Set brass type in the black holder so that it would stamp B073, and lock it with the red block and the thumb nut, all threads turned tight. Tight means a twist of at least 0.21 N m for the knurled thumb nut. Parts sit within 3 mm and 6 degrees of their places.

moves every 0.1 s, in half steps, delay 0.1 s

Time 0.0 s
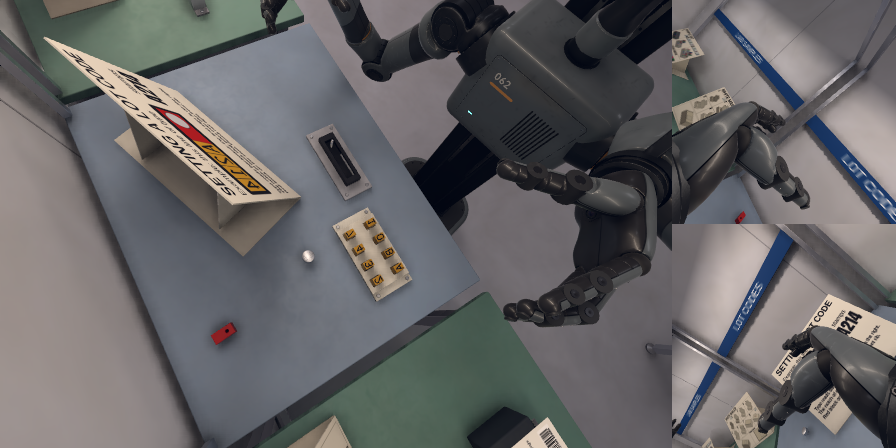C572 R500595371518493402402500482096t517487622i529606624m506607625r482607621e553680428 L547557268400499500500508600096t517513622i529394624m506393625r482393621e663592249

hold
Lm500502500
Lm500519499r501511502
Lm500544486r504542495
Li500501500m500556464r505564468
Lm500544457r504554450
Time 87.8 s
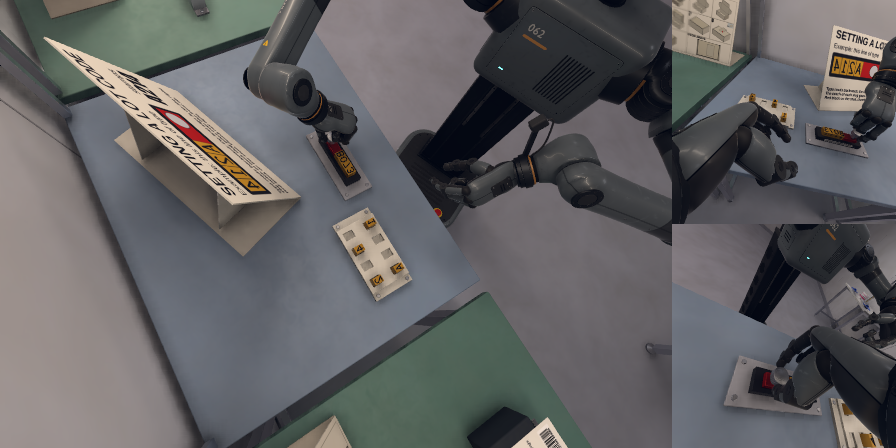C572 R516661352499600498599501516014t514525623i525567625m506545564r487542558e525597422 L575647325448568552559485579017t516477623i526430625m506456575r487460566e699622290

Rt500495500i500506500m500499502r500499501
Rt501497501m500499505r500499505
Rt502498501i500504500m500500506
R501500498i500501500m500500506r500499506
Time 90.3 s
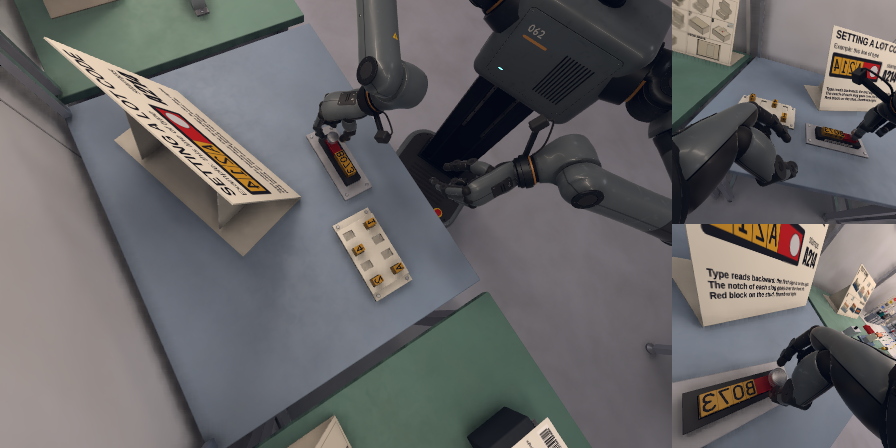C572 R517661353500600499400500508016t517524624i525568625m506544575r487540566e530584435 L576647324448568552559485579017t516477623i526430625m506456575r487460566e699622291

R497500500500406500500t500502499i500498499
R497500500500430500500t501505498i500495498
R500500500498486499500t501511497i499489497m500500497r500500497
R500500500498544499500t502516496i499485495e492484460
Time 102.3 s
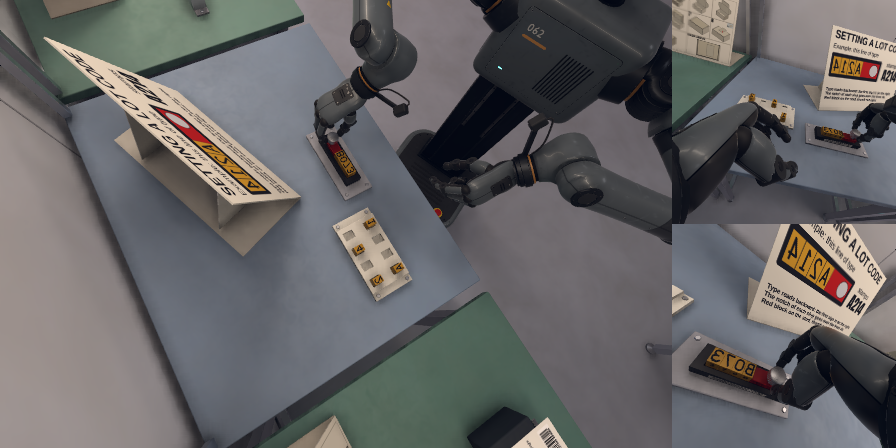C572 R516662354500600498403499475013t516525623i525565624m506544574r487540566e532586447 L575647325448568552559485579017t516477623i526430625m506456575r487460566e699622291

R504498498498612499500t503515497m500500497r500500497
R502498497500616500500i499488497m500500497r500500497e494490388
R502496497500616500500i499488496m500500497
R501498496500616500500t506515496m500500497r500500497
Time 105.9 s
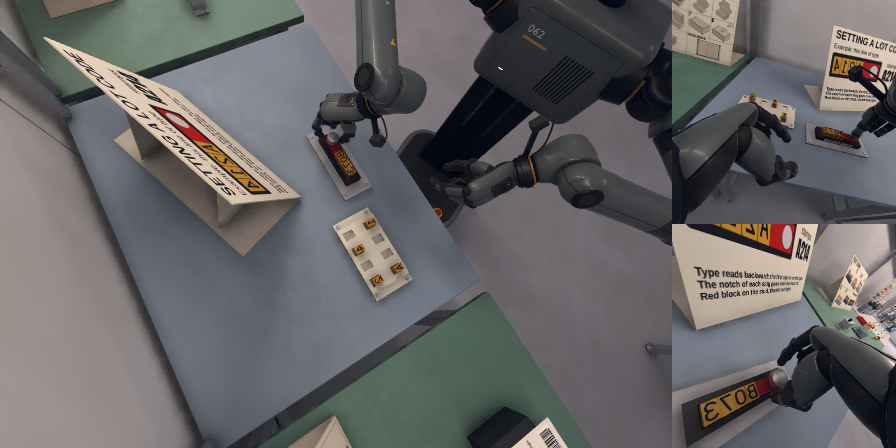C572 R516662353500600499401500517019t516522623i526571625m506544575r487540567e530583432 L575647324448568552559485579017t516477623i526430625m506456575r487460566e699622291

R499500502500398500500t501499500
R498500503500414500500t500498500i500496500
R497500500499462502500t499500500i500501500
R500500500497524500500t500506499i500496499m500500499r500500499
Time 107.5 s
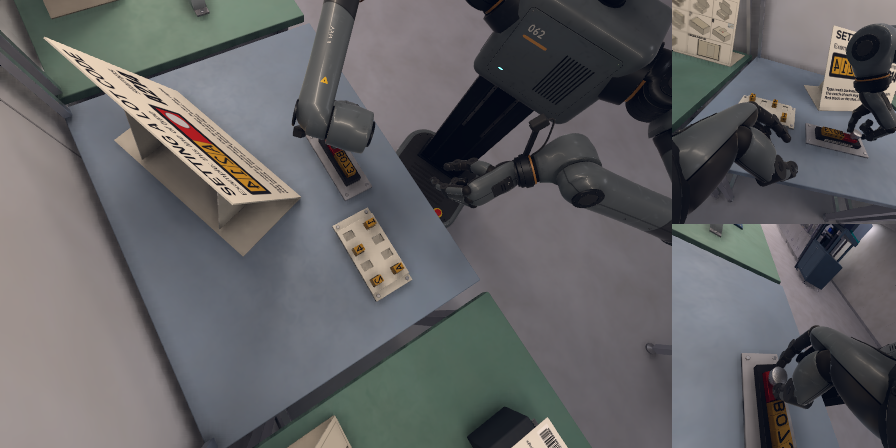C572 R518662352500600498523502597010t514528623i525565624m506544565r487541557e529591408 L576647324448568552559485579017t516477623i526430625m506456575r487460566e699622291

R496502495498614499500
R495502497498614499500t505512497r500501499
R495502497498606499500t502506499i499493499e490510552
R496502499498588499500t499500500i500501500m500499501r500499500
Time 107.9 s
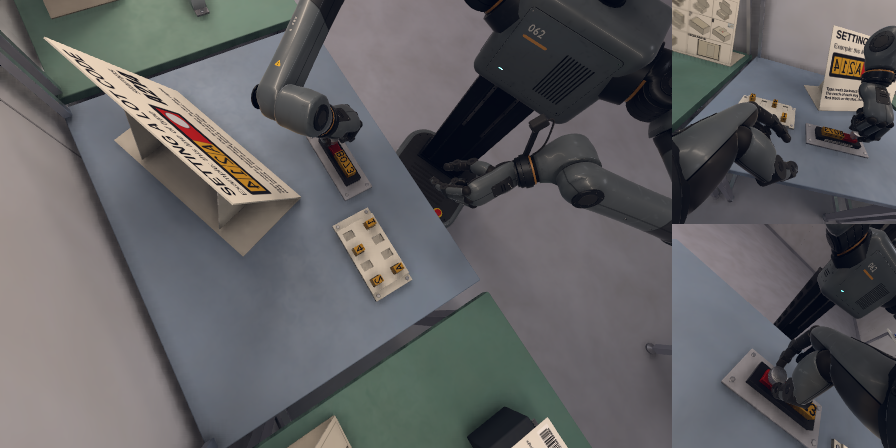C572 R517662351499600499587501549011t516528623i525565624m506545564r486542556e526596413 L576647324448568552559485579017t516477623i526430625m506456575r487460566e699622291

R497502500498542499500t499499500r500499501
R499502502498480499500t500498500i500502500
R500500500500430500500i500502500
R501498498500404500500t500497500i500503500
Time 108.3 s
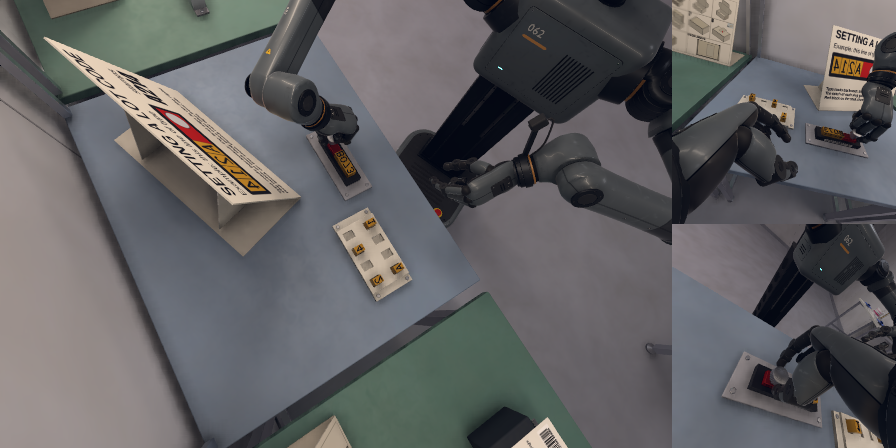C572 R517662352500600498592501538014t515526623i525568625m506544564r487541557e526596418 L575647324448568552559485579017t516477623i526430625m506456575r487460566e699622291

R503498500502392501500e514480453
R500498503502388501500
R500496503503388502500t501498500m500500502r500500502
R500496503503388502500m500500506r500499505
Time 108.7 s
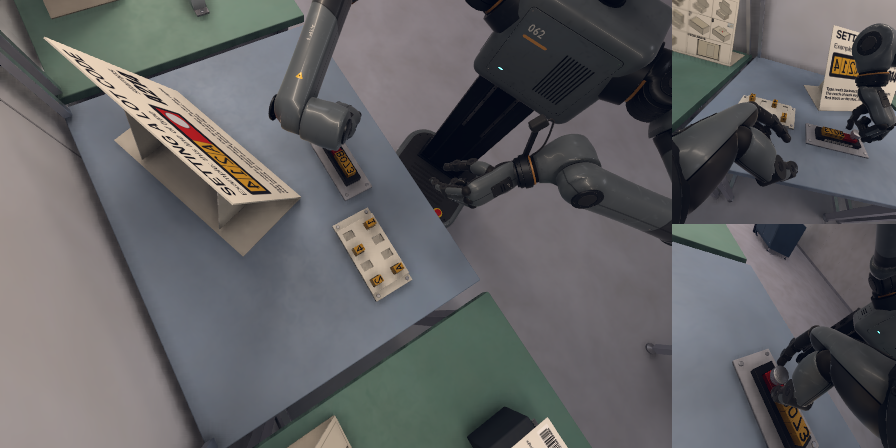C572 R517662352500600497528502596018t515523623i526570625m506544565r487541557e528592408 L575647324448568552559485579017t516477623i526430625m506456575r487460566e699622291

R499498504502386501500i500501500m500500506r500499505e510464514
R499498504502386501500t501499500m500500506r500499506
R499498504502388501500m500500505r500500505
R498498503502390501500
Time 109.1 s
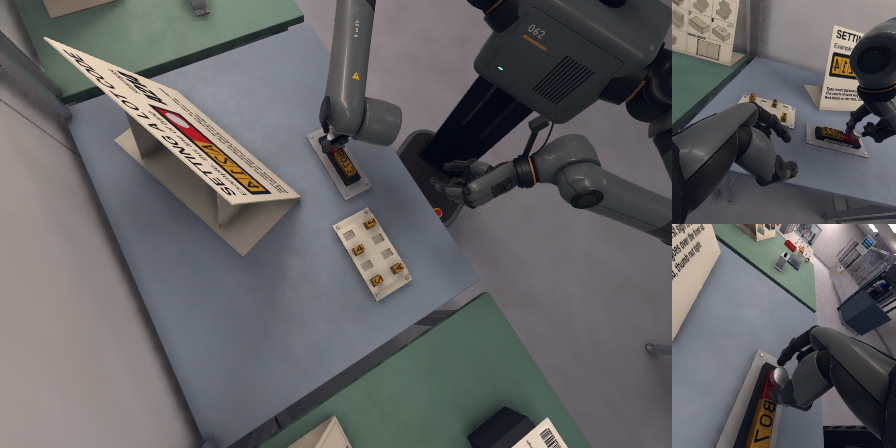C572 R517662353501600498446502584019t516522623i526571625m506544572r487540564e530585414 L576647324448568552559485579017t516477623i526430625m506456575r487460566e699622291

R498500503502390501500r500500502
R498500503502388501500m500500501r500500501e504488587
R496500502502388501500t501505500i500496500m500500501
R499500502502388501500
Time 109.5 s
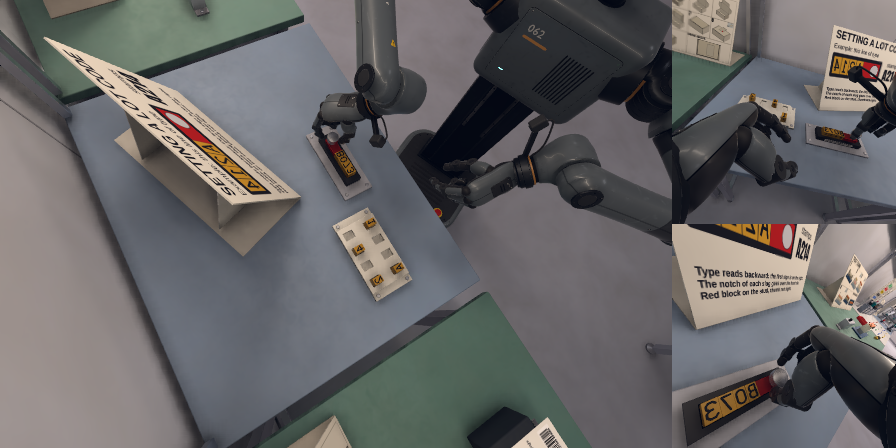C572 R516662353500600499401500517019t516522623i526570625m506544574r487540566e530583432 L576647324448568552559485579017t516477623i526430625m506456575r487460566e699622291

R499502502500398500500
R497502500500416500500t500498500i500496500
R497500500498462499500t500501500i500499500
R497500500498522499500t500506499i500495499m500500499r500500499
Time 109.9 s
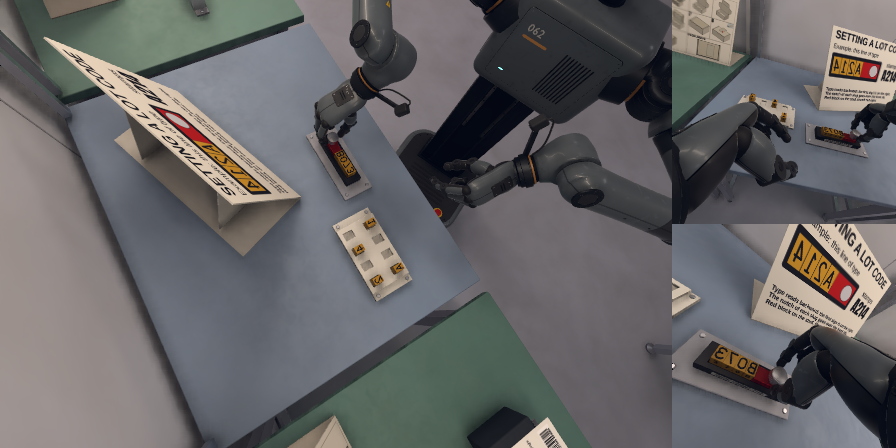C572 R516662353499600498408499461015t517523624i525566625m506544575r487540566e532587449 L575647325448568552559485579017t516477623i526430625m506456575r487460566e699622291

R501500498498572499500t501513497i499490497m500500497r500500497e487476432
R502500497498600499500t501517496i499486496
R502498497497612500500t503516496m500500497r500500497
R502498497499616502500i499487496m500500497r500500497e494492388
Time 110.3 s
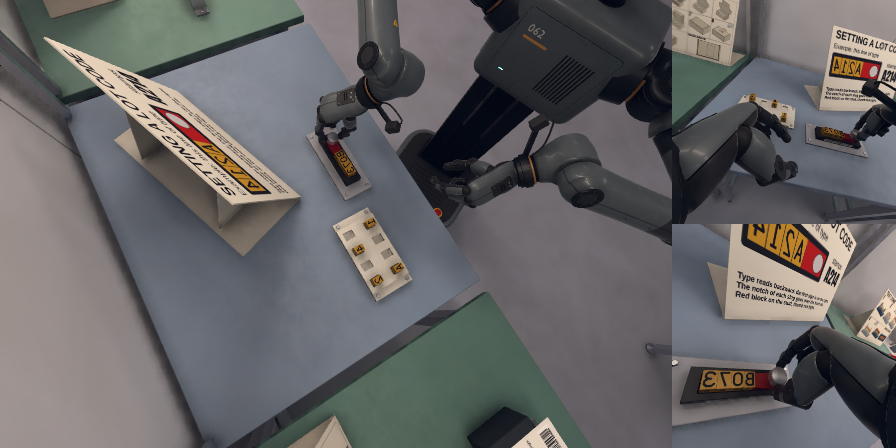C572 R516662354500600498401501513011t514526623i525564624m506544572r487540564e530584437 L576647324448568552559485579017t516477623i526430625m506456575r487460566e699622290

R502498497500616500500t506516496m500500497
R501498496498616499500m500500497r500500497e501510417
R502498494498616499500m500500497r500500497
R500498493498614499500
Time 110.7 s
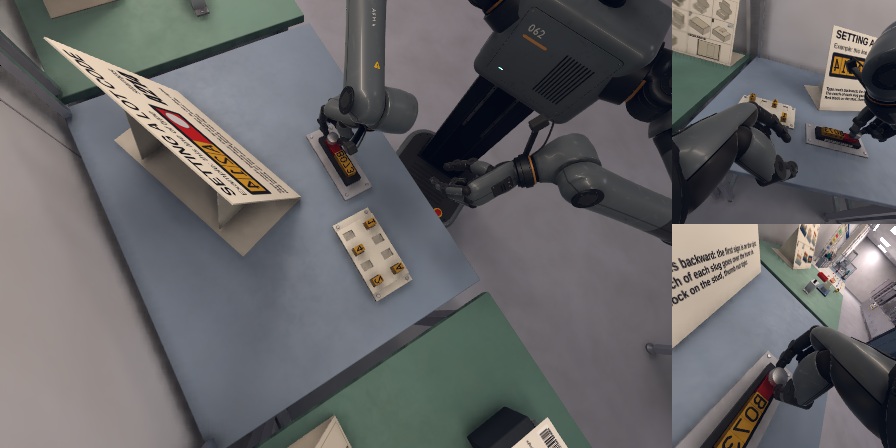C572 R517662353500600498453502588011t514527623i525564624m506544568r487540560e530586413 L576647324448568552559485579017t516477623i526430625m506456575r487460566e699622291

R499498492498614499500t507515496m500500497r500501497
R497498493498616499500e495530477
R497498493498616499500i499486495m500500497
R496500495498614499500
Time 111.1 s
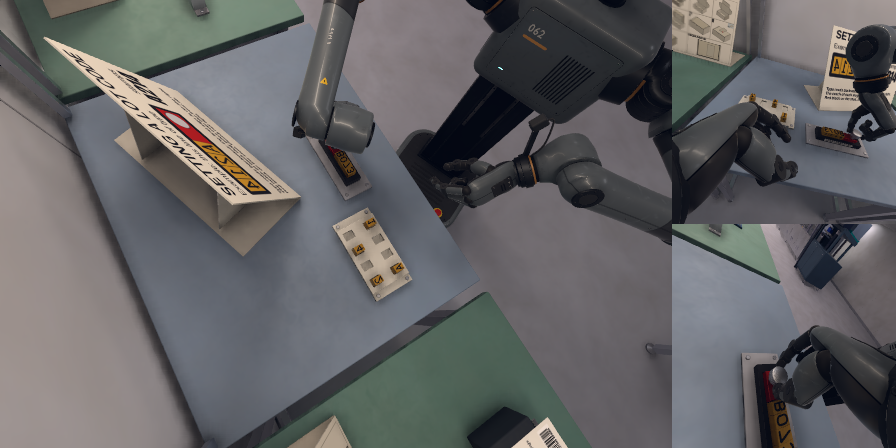C572 R518662352500600498523502597010t515528623i525565625m506544566r487541557e529591408 L576647324448568552559485579017t516477623i526430625m506456575r487460566e699622291

R495500497498614499500m500501498r500502499
R495500497498616499500t505513497i499486496e488516541
R495500496498606499500t502506499i499493498r500501500
R496502499497590498500t499500500i500500501m500499501r500499501
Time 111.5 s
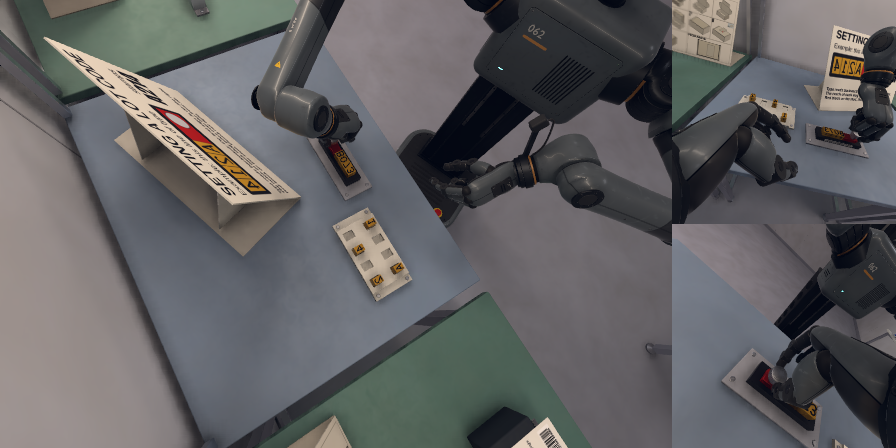C572 R517662351499600499591501541011t516527623i525565625m506545563r486543556e526596415 L576647324448568552559485579017t516477623i526430625m506456575r487460566e699622291

R496502499497560498500t500499500i500501500r500498501
R497500500498528499500t500499500i500502500
Rt501498500i500502499
Rt500497500i500503500
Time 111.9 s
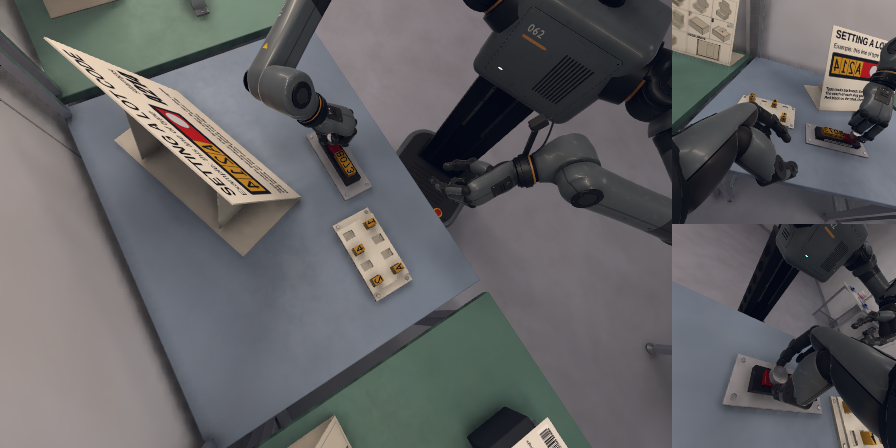C572 R517662351500600498599500515013t515526623i525568625m506544564r487541557e525597421 L575647324448568552559485579017t516477623i526430625m506456575r487460566e699622291

hold
Rt501497500m500500503r500500502
R500500500500484500500i500501500m500500506r500499505
R502500501500458500500i500501500m500499507r500499505
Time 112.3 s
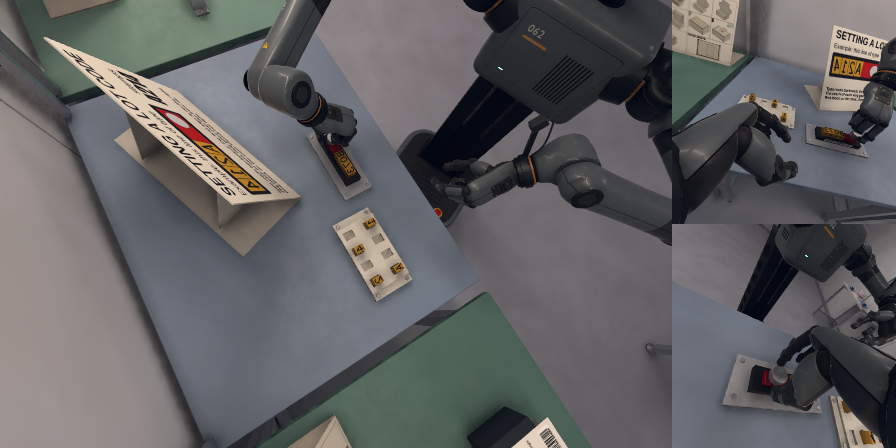C572 R516662352500600498598500520018t516523623i526570625m506544567r487541559e525597420 L575647324448568552559485579017t516477623i526430625m506456575r487460566e699622291

R503498500502432501500m500500506r500499506
R502498501502412501500m500500505r500500505e510488448
R502498501502404501500m500501503
R502496501502400501500i500499500m500501502
